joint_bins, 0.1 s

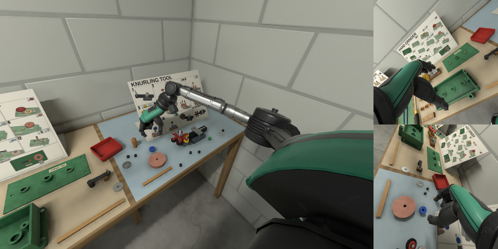R joints 61 52 -54 82 94 -69 -45, 552 -231 955, 0 0 -100, 44 90 0, 28, tips 15 17 124, 15 76 126, 6 44 74, -10 40 66, -21 39 60. L joints 39 61 -14 130 58 -97 41, 439 264 1102, 0 0 -100, -100 0 0, 96, tips 15 12 123, 21 -106 124, 4 -106 125, -13 -107 122, -28 -104 102. Torso joints 299. Base. Head -38 34. Camera 101 -54 1369, 61 -51 -61, -61 -79 4

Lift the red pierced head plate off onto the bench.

126 135 128 138 122 134 145 73 128 128 128 128 128 128 128 128 128 128 128 128 128 128 128 128 128 128 128 128 128 128 255 128 128 128 128 128 128 128 128 128 128 128 128 128 128 128 128 128 128 128 128 128
